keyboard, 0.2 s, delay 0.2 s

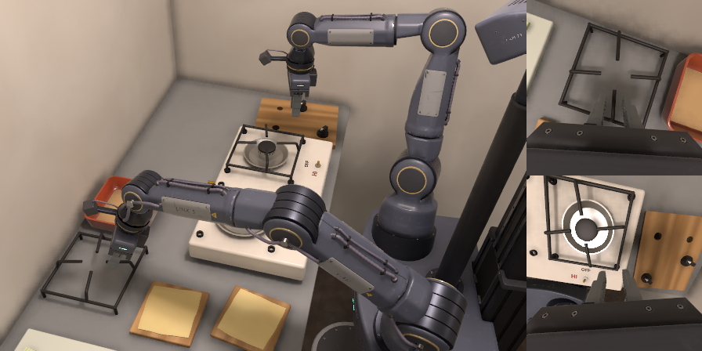R 113 819 1135, -1 100 0, -3 0 100, 26. L -298 940 727, -40 91 -1, -2 0 100, 26. Base. Camera 1008, 2 68 73, 100 -3 0

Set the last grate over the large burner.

L> a1 f2
